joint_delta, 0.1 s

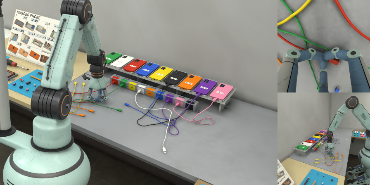R joints -13 28 116 -4 27 52, 397 100 -3, -1 0 -100, 81 -58 -1, 0, tips 0 -7 128, 8 3 129, -7 3 130. Torso joints 226. Base. Camera -874 -842 1019, 74 41 -53, 48 -87 0

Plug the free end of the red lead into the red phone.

R501496502498502500500t500499503i499501501m502500500 B500500500
